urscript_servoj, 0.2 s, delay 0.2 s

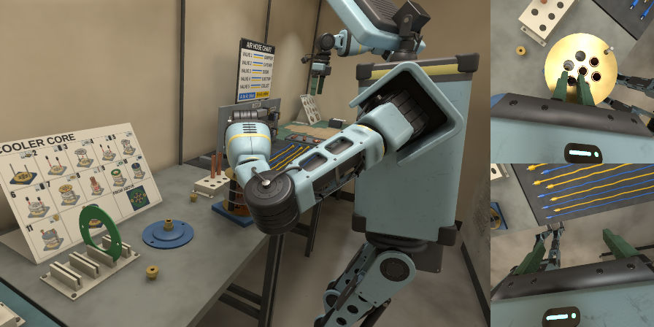R joints 4 128 21 114 129 -85 31, 339 -369 406, 0 0 -100, 0 -100 0, 110. L joints 52 48 -43 121 71 -80 -9, 420 164 165, 22 -46 -86, -91 -42 -1, 18. Torso joints 508. Base. Camera 26 965 493, 41 -85 -32, -89 -45 9
servoj([0.0660, 2.2314, 0.3653, 1.9824, 2.2551, -1.4910, 0.5472]) # right
rq_move(0) # right
servoj([0.9052, 0.8392, -0.7552, 2.1119, 1.2448, -1.3978, -0.1623]) # left
rq_move(214) # left
set_torso([0.508])
set_base([0.000, 0.000, 0.0000])

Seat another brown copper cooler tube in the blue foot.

servoj([0.0649, 2.2318, 0.3653, 1.9823, 2.2550, -1.4907, 0.5471]) # right
servoj([0.9075, 0.8368, -0.7569, 2.1087, 1.2456, -1.4013, -0.1621]) # left
rq_move(182) # left
